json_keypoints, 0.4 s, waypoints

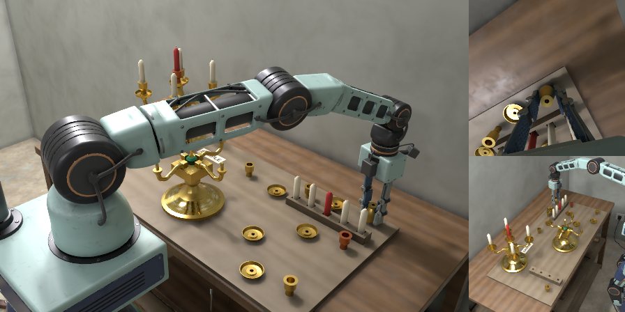R 705 -161 843, 0 0 -100, -25 -97 0, 35. Base. Camera -275 -615 1613, 62 60 -51, 70 -71 1
{"arm": {"points": [704.5, -161.2, 963.0, 711.7, -134.8, 843.0, 698.0, -188.0, 843.0]}, "base": [0.0, 0.0, 0.000]}

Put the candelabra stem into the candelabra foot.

{"arm": {"points": [675.0, -119.4, 1089.7, 679.1, -97.3, 969.7, 670.7, -141.7, 969.7]}, "base": [-0.2, 0.1, 0.000]}
